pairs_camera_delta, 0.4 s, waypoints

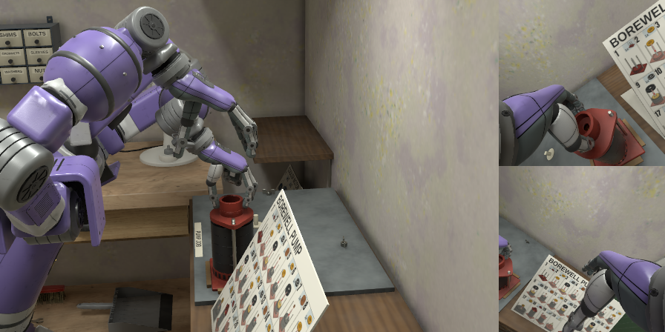R -59 -28 1037, 3 94 33, 99 -6 9, 96, tips 15 -12 123, 21 106 124, 4 106 125, -13 107 122. L -39 77 1351, 3 94 33, -99 6 -8, 45, tips 16 -15 125, 24 -76 126, 6 -76 125, -10 -43 56. Base. Camera 707, -3 -94 -33

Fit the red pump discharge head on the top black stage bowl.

R: position x=+0 y=+0 z=+0 | L: position x=+0 y=+7 z=+2 grip=-15 thumb thumb_x=+1 thumb_y=-11 thumb_z=-1 index index_x=-1 index_y=+6 index_z=-1 middle middle_x=+0 middle_y=+6 middle_z=-1 ring ring_x=+0 ring_y=+1 ring_z=+0 | base forward=+0 left=+0 turn_left=+0.0
